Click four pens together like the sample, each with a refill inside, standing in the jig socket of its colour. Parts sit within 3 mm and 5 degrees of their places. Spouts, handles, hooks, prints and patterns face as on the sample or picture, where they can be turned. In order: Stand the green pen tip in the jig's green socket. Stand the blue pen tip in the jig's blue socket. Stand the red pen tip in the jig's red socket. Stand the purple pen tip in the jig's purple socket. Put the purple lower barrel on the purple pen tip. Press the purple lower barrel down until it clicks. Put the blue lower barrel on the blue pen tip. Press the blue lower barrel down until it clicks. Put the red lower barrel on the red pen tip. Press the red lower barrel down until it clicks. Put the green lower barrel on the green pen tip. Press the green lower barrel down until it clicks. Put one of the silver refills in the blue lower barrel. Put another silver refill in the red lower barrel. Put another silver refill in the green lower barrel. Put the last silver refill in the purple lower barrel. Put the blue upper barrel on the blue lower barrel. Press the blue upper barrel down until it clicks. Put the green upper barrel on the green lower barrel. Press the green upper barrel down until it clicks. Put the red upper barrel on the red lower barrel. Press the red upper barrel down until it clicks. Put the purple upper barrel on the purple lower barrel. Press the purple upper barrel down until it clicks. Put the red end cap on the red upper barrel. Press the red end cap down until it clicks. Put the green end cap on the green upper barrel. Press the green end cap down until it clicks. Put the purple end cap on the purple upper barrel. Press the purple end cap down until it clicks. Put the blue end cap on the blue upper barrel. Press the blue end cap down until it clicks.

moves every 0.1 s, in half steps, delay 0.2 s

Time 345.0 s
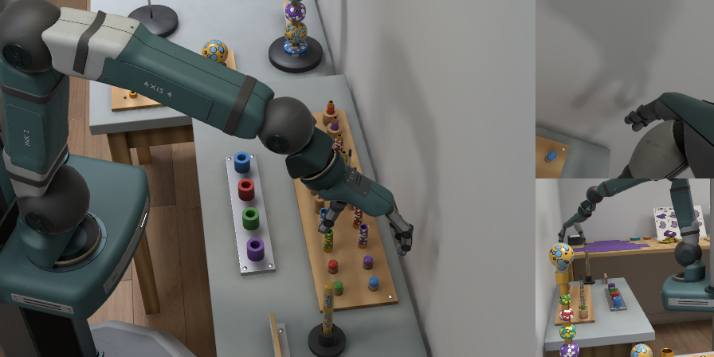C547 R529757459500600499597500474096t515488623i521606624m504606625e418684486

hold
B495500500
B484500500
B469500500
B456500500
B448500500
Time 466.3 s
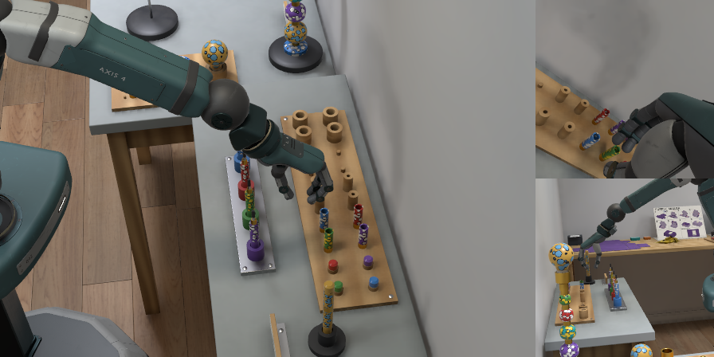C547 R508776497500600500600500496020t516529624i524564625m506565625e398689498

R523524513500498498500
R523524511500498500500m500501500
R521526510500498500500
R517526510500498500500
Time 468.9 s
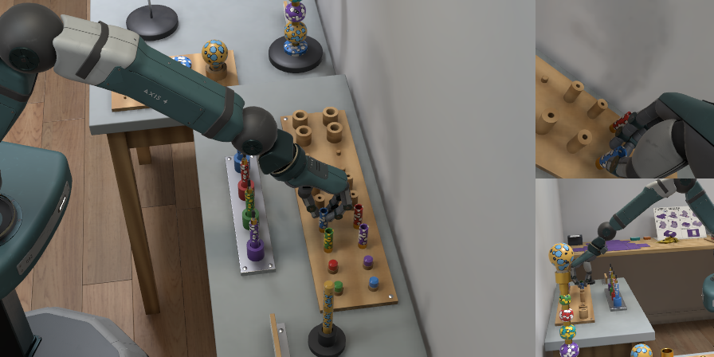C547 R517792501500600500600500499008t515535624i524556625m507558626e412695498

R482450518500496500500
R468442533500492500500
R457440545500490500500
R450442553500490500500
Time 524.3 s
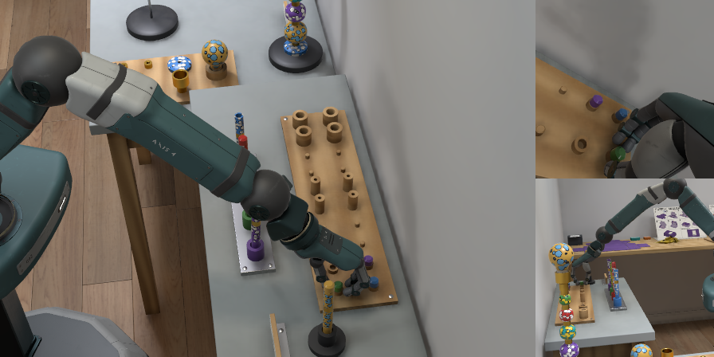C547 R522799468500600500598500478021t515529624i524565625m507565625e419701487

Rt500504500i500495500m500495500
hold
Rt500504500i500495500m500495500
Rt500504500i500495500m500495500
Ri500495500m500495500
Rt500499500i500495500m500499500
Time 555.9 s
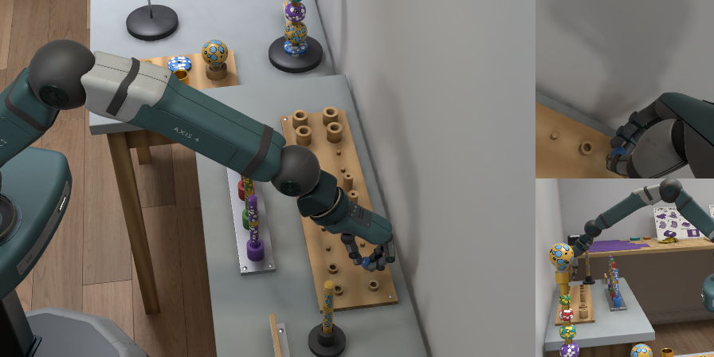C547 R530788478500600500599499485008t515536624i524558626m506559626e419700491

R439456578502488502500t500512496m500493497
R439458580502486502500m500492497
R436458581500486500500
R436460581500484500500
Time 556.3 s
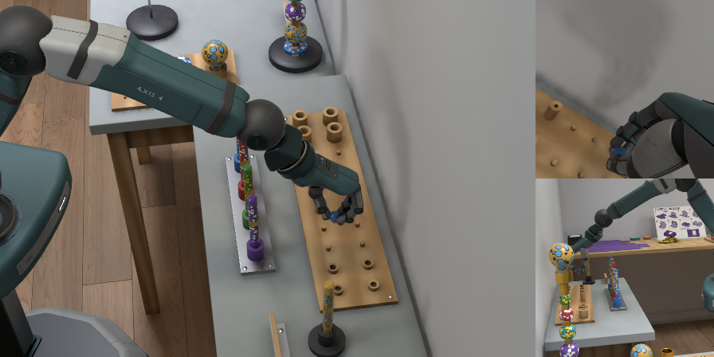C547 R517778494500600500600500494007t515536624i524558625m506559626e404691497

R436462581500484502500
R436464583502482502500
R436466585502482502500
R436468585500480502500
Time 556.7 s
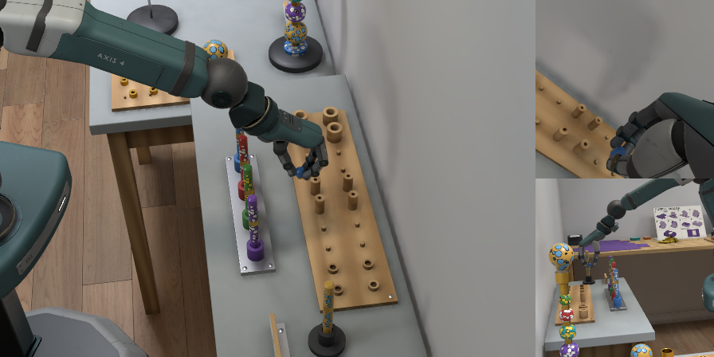C547 R503769510501600500600499507007t515536624i524558625m506558626e389686500

R436472585500480502500
R434476587502480500500
R441488580502480500500
R452502565500484502500
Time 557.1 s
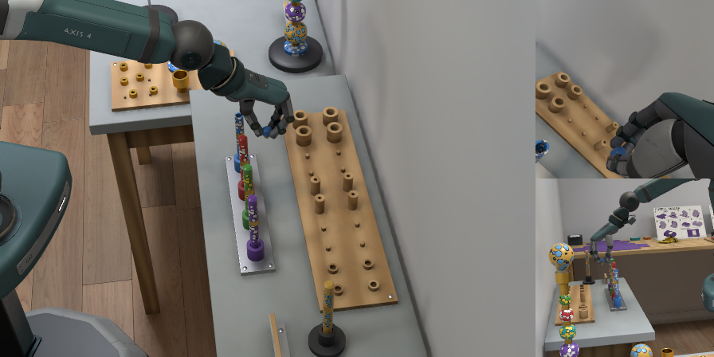C547 R489763528500600500598500521007t515536624i524558625m506558626e377684501

R471512545500490502500
R485514522
R495510507
R500506504500500500500
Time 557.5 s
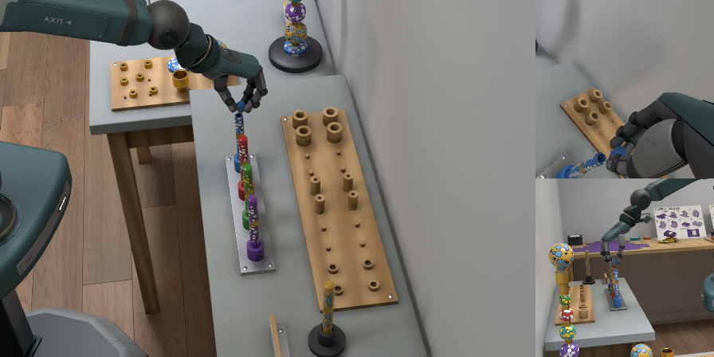C547 R480763539500600500595500531007t515536624i524558625m506558626e374684500

hold
hold
R500500500
hold
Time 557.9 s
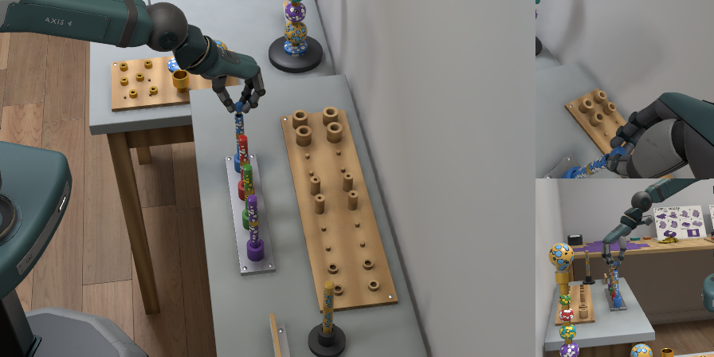C547 R480765540500600500595500532007t515536624i524558625m506558626e374684501

hold
R500504498
R500508496t499512496
R500510498
R498510500
R498510500
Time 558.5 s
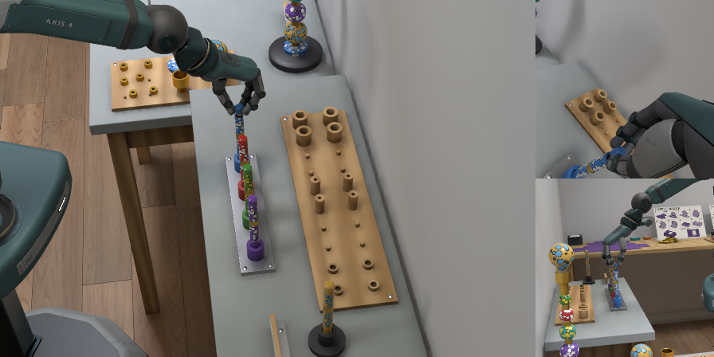C547 R480766539500600500595500531007t515536624i524558625m506559626e375684501

R500510500
R500506500
hold
hold
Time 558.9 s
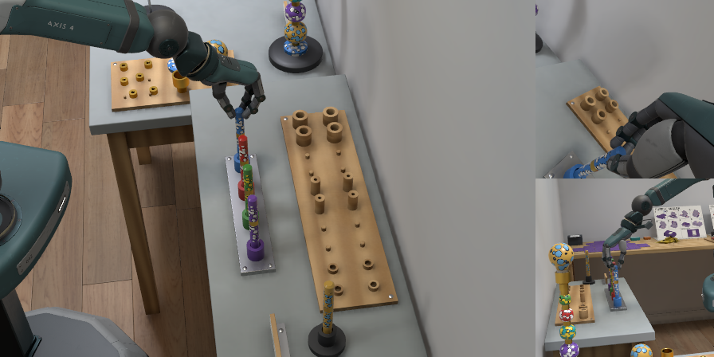C547 R480768539500600500595500532007t515536624i524558625m506558626e375684501

hold
Rt499506498i500497499m500496498
Rt501500500i500499500m500499500
Rt500498500i500502500m500502500
Rt500497500i500505500m500504500
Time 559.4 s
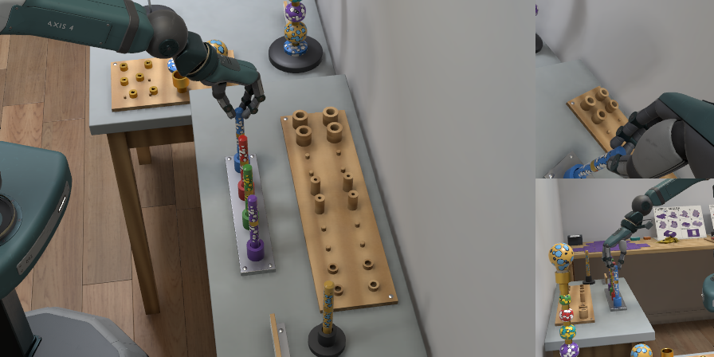C547 R480768539500600500595500532008t515535625i524558625m506559626e375684501

Rm500504500
Rt500498500
R500500500i499500500m500501500
Ri500499500m500500499
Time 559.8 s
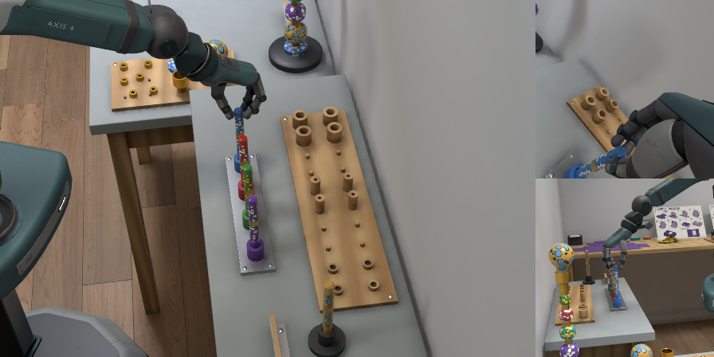C547 R480768539500600500595500532015t515532625i524562625m506562626e375684501

R500496500m500499499
R500488500
R500484500
R502484500
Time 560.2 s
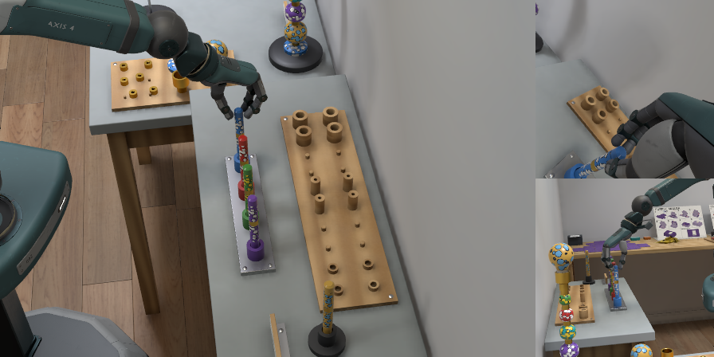C547 R480767539500600500595500532015t515532625i524561625m506562625e375684501

R502490500
R500496500
hold
Rt500506500i500495500m500495500
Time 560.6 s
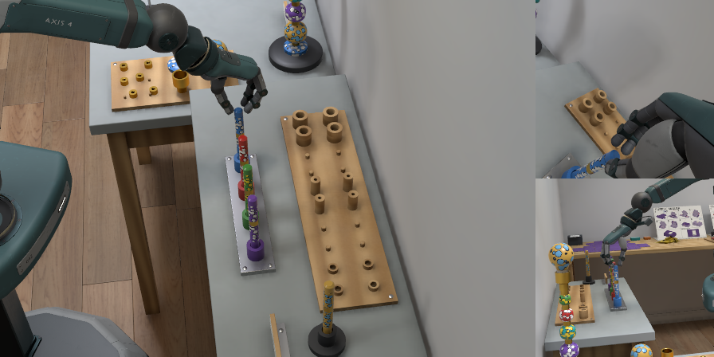C547 R480765539500600500595500532015t515532625i524561625m506562625e374684501

hold
Rt500506500i500495500m500495500
Rt500506500i500494500m500495500
Rt500506500i500495500m500497500
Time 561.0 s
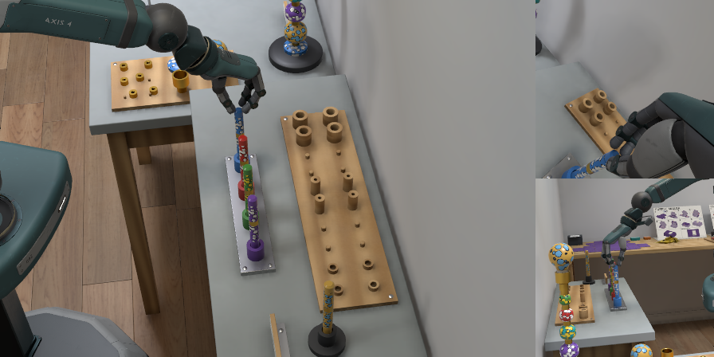C547 R480765539500600500595500532006t515537625i524557625m506558626e374684501

Rt500502499i500497500m500498499
Rt500506498i499499499m500497498
Rt501510496i498497498m500494497
Rt501509496i499498498m500495497
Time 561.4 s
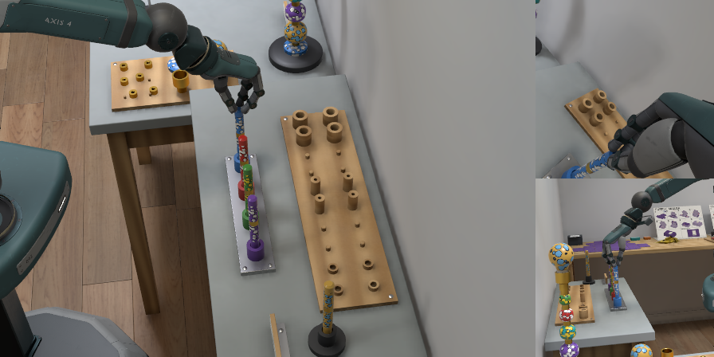C547 R480765539500600500595500532002t515539625i524553626m506557626e374684501

Rt500509497i499497499m499493497
R500506500t500506498m499495498
R500514498t500503500
R498522498t500503499
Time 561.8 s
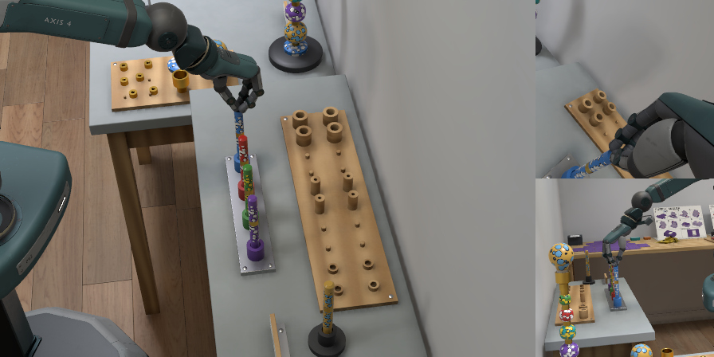C547 R480764539501600500595499532000t515544623i524553625m506552624e374684501

R496530498
R496536498
R496542498
R498544498
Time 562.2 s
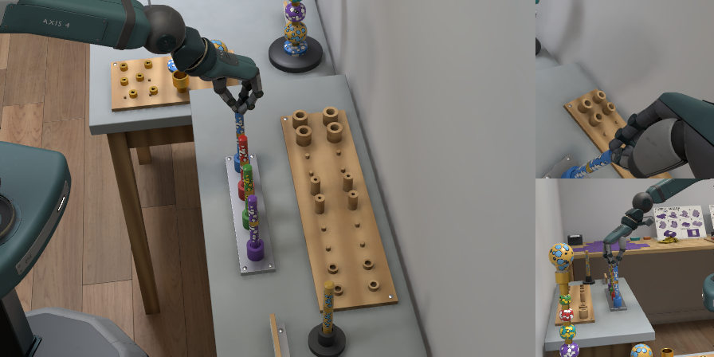C547 R479765539502600500595498531000t515545622i524554626m506553624e374684500

hold
hold
hold
R500532500
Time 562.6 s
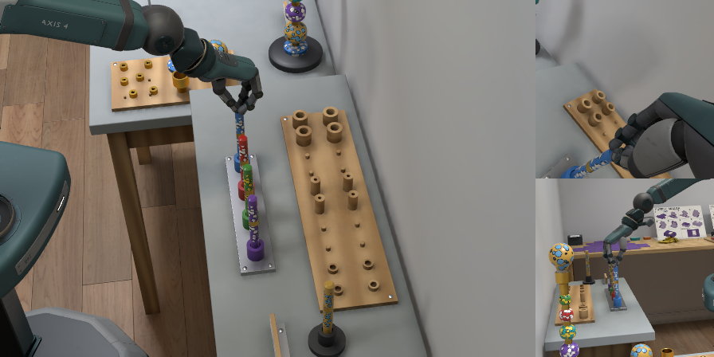C547 R479765539502600501595497531000t515546622i524555626m506553624e374684500

R500522502
R502514502
R502506500
R502500500
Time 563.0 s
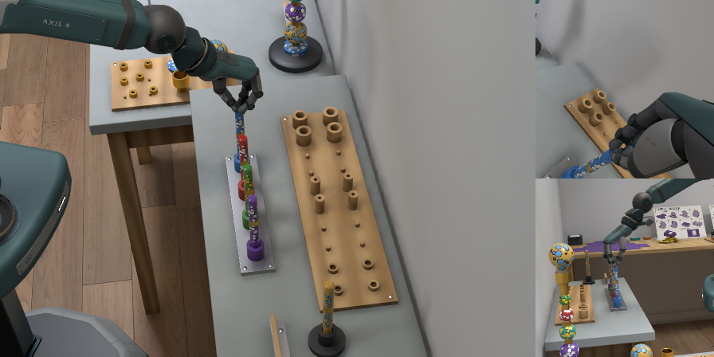C547 R480765539501600500595499531000t515545622i524555626m506552624e374684500

R502498500
R500498500t500499500i500499499m500501500
Rt500493501i500504500m501505501
Rt500490501i500507500m501508501
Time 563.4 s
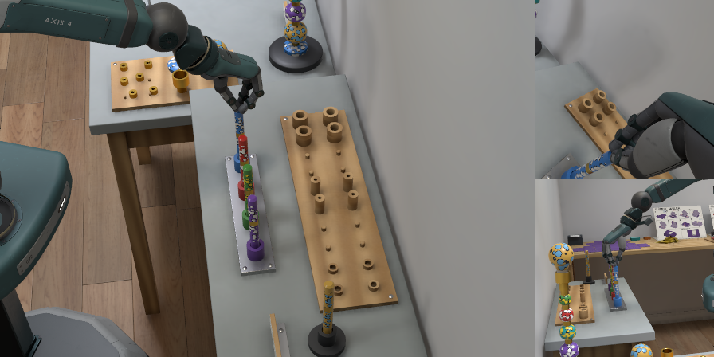C547 R480764539500600500595500532000t515544623i523553625m506553624e374684501

Rt500490502
Rt500494501i500504500
hold
R500506500
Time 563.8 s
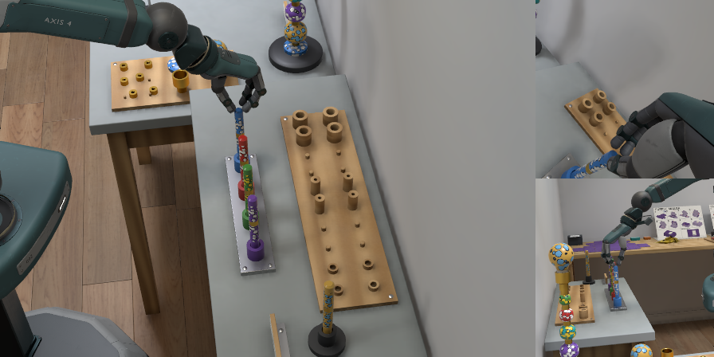C547 R480764539500600500595500531011t515534624i523559625m507560625e374684501

R500512500
R500516500
R500514500
R498508500
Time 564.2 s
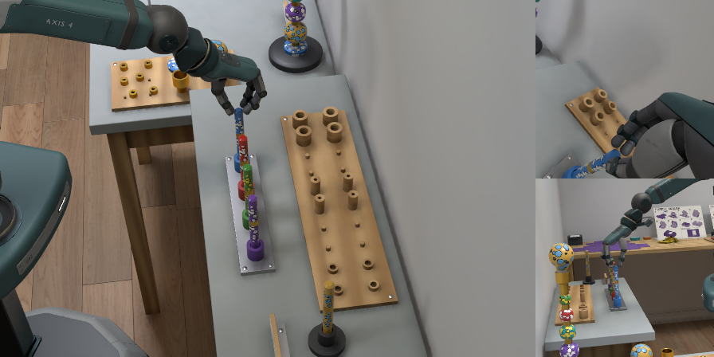C547 R480767539500600500595500532012t515533624i523560625m507561625e375684501

hold
R500502500
Rt500506500i500496500m500495500
hold
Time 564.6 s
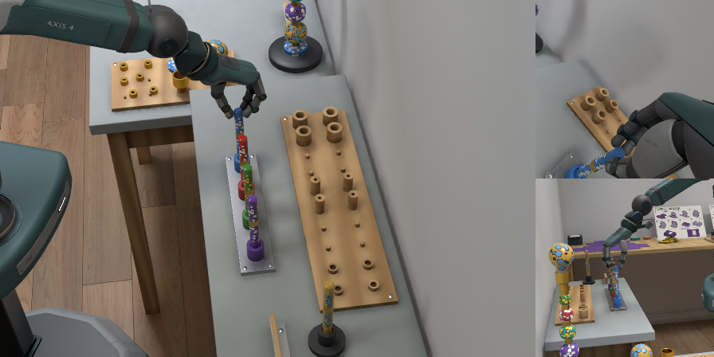C547 R480768539500600500595500532013t515533624i523560625m507561625e375684501

Rt500501500i500496500m500497500
Rt501505498i500500499m499498498
Rt501510497i499498499m499497498
Rt502515495i499497498m499495497
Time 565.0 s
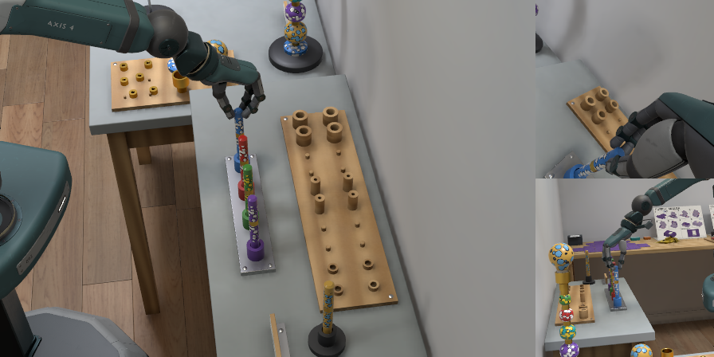C547 R480768539500600500595500532010t515533625i524558625m507558626e375684501

R500498500t501512496i499495499
R500492500t501512496i499494498
R500488500t500511497m500494498
R500484500
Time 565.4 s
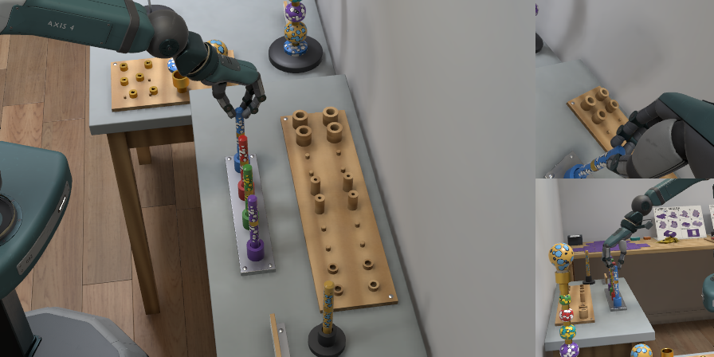C547 R480767539500600500595500532007t516537624i524559625m506559625e375684501

R500484500
R500488500
hold
hold
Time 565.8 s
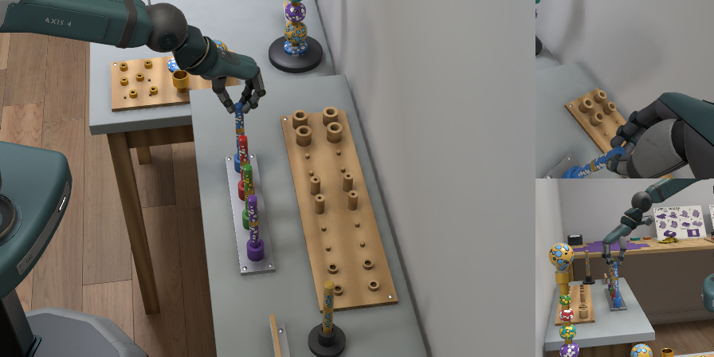C547 R480764539500600500595500532007t515536625i524558625m506558625e374684500

hold
R498510498
R496520498
R498518498
R500512500t500509497i499496499m500496498
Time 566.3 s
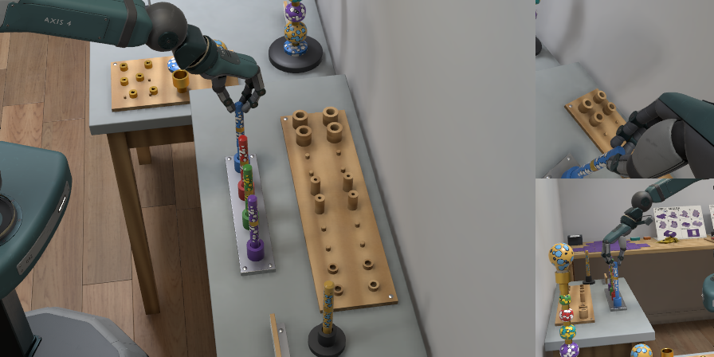C547 R479766539500600500595500531007t515536625i524558625m506558625e374684501

R500506500t500503499i500499499m500499499
Rt500499500i500501500m500501500
Rt500497500i500503500m500503500
Rt500497500i500503500m500503500
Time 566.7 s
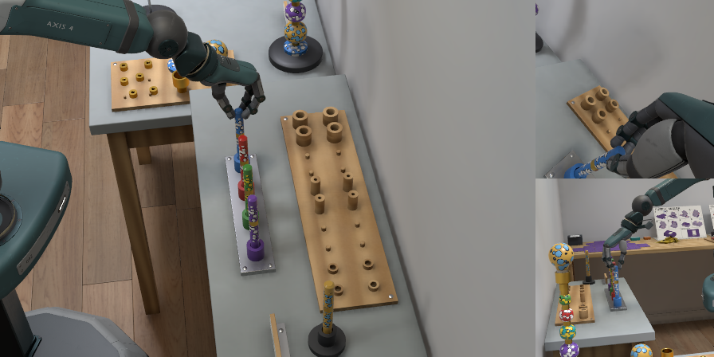C547 R479768539500600500595500531009t515536625i524559625m506559625e375684501

hold
Rt500498500
Ri500499500
R500498500t500494500i500505500m500505500
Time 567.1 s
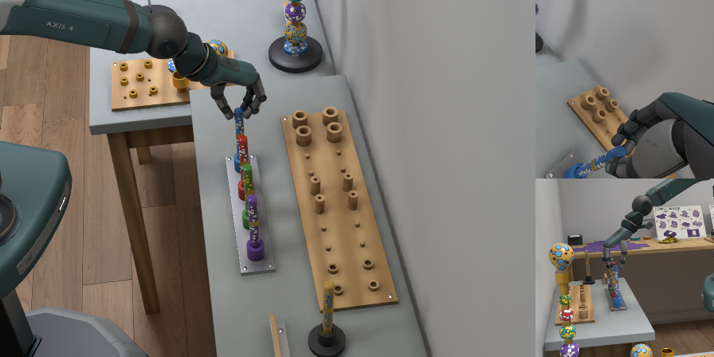C547 R479768539500600500595500531015t515532625i524562625m506562625e375684501

R500484500t500487500i500512500m500512500
R502466498
R506450497500502500500
R513442495
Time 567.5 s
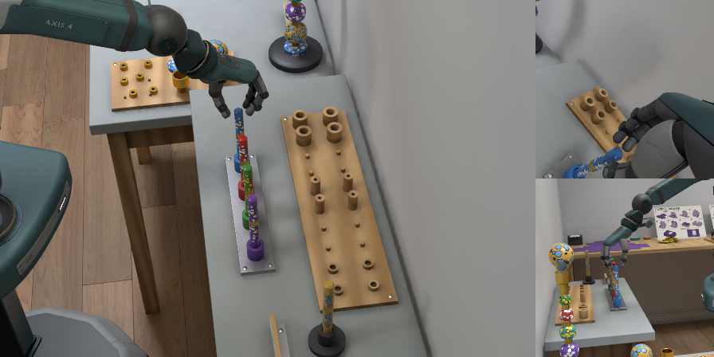C547 R480764539500600500595500531035t515522625i524571625m506572625e374684500

R525448495500504500500
R533460492500504500500
R533478492500504500500
R525490491500504500500
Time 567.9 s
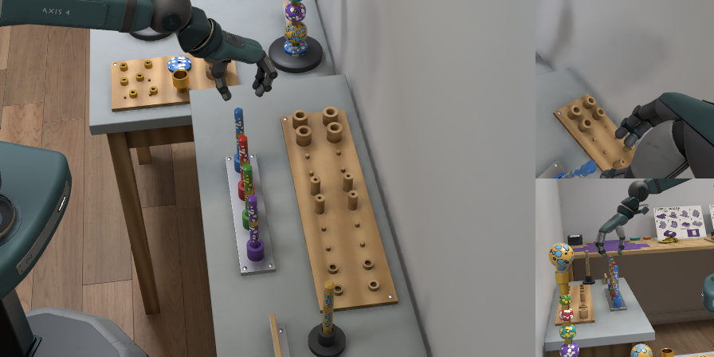C547 R484753538500600500596500529040t515519625i524574625m506574625e375684501

R515496494
hold
hold
hold
